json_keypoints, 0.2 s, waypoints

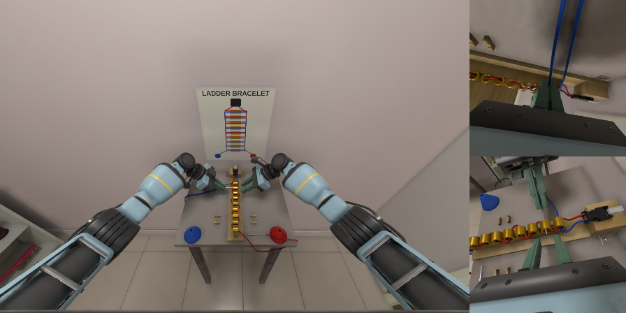R 591 -42 56, 0 71 -71, 100 0 0, 26. L 592 55 55, 0 -71 -71, 100 0 -1, 3. Base. Head 0 40. Camera 137 0 621, 77 0 -64, 0 -100 0
{"right": {"points": [590.5, -126.9, 140.7, 567.8, -41.8, 56.0, 614.2, -42.0, 56.0]}, "left": {"points": [592.5, 139.6, 139.8, 603.6, 54.6, 55.0, 580.1, 54.6, 55.1]}, "base": [0.0, 0.0, 0.000], "head": [0.000, 0.699]}

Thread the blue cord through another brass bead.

{"right": {"points": [591.1, -128.0, 140.5, 568.0, -42.3, 56.6, 614.4, -42.7, 56.1]}, "left": {"points": [592.8, 116.4, 139.9, 602.3, 31.4, 55.1, 582.3, 31.4, 55.2]}, "base": [-0.1, -0.4, 0.000]}
